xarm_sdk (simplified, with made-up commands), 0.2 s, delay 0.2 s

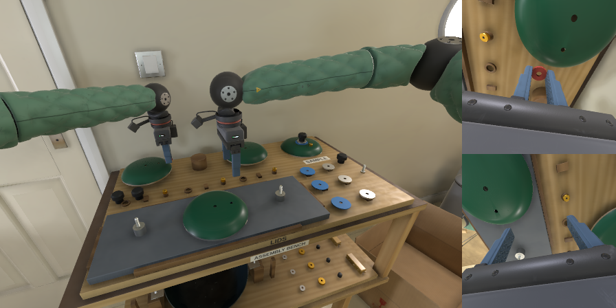R 698 49 138, 0 0 -100, 100 -1 0, 90. L 873 228 102, 0 0 -100, 100 -2 0, 24. Base. Camera 182 187 455, 85 -23 -47, -28 -96 -4
right.set_servo_cartesian([698.1, 48.7, 137.8, -179.7, -0.2, 89.7])
right.set_gripper_position(695)
left.set_servo_cartesian([873.3, 228.2, 101.6, 179.8, 0.2, 88.9])
left.set_gripper_position(182)
base.move(0.0, 0.0, 0.0)

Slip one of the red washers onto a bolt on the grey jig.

right.set_servo_cartesian([780.6, 87.1, 125.4, -179.9, -0.1, 89.7])
left.set_servo_cartesian([798.5, 287.9, 118.1, 179.7, 0.0, 93.9])
left.set_gripper_position(163)
base.move(0.0, -0.1, 0.0)
